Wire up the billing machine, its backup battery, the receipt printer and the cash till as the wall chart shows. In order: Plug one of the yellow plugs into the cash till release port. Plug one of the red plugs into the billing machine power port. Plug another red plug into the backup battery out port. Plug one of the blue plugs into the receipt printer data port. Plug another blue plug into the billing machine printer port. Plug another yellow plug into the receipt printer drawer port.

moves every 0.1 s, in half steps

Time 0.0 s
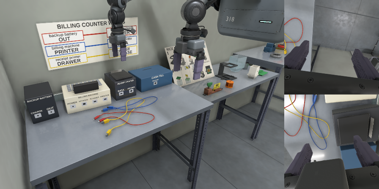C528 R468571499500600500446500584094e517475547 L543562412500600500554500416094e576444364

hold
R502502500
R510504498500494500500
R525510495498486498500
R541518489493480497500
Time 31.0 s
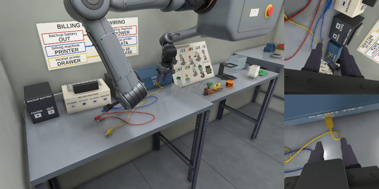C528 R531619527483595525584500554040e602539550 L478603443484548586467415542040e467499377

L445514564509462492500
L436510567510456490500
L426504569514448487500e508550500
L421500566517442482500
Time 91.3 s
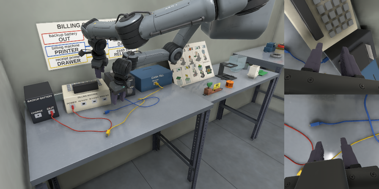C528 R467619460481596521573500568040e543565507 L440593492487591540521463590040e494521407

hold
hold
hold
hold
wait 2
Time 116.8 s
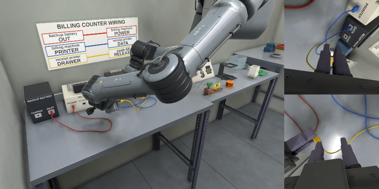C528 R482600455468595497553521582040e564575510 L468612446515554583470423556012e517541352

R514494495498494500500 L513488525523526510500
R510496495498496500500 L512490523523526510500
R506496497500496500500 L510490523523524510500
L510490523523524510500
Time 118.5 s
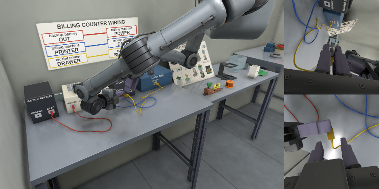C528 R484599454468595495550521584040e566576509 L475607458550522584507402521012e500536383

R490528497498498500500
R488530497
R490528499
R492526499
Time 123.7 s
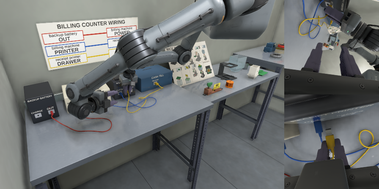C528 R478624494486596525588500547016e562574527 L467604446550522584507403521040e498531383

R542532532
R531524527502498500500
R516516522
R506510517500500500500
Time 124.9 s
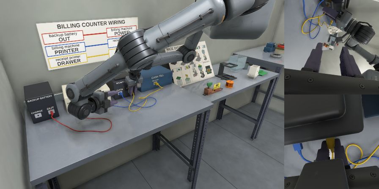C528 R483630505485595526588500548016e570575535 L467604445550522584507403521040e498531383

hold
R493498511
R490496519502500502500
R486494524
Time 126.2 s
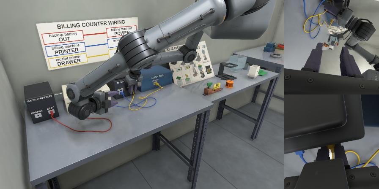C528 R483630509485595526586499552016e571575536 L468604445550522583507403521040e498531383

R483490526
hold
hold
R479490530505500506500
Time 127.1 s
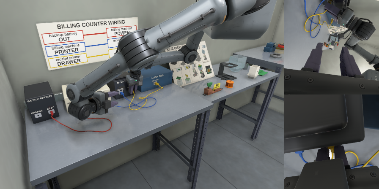C528 R483630509484596525584500554016e572575536 L468604444551522583507403521040e498531383

R490496515502500502500
R497498506500500502500
R502502498500500500500
R502502498
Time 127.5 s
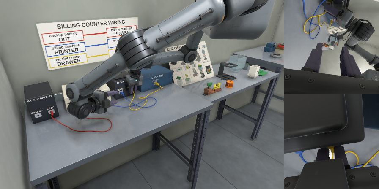C528 R483630509484596524584500554016e572575536 L467604446551522583508403521040e498531383

hold
R502502498
hold
R502502496498500500524
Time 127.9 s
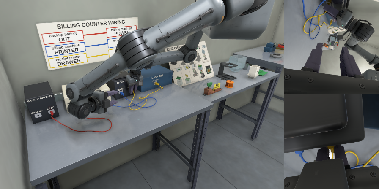C528 R483630509484596525584500554016e572575536 L467604446550522584508403521040e498531383

hold
hold
hold
hold
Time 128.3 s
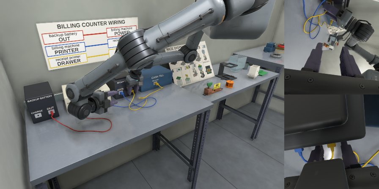C528 R484630508484596524584501554040e573575536 L467604445550522584507403521040e498531383

hold
R502496500
R504484496
R507468489
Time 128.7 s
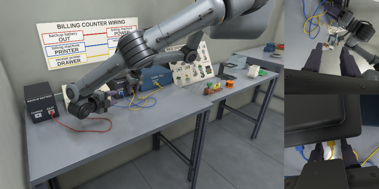C528 R484628508484596524584501554040e573576536 L467604446550522584507403521040e498531383

R516452476e506506477
R524444463e509506469
R527444453e509506471
R529448453e505506475
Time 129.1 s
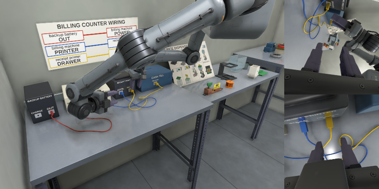C528 R489616499483596524584501554040e575577530 L467604446551522583507403521040e498531383

R524460463e504504479
R516474476e501502486
R507488487e499502492
Re500500496
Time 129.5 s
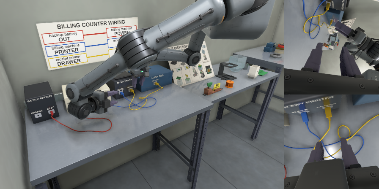C528 R492611495484596524584501554040e576578527 L467604446550522584507403521040e498531383

hold
hold
hold
hold
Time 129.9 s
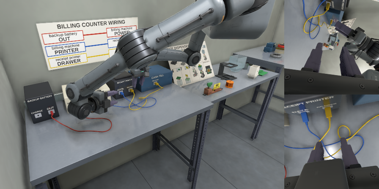C528 R492611495484596524584501554040e576577527 L467604446550522584507403521040e498531383

hold
hold
hold
hold
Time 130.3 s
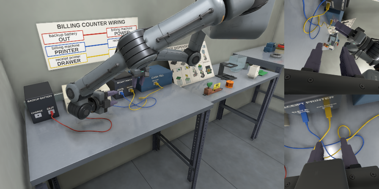C528 R492611495484596524584501554040e576577527 L467604446550522584507403521040e498531383

done
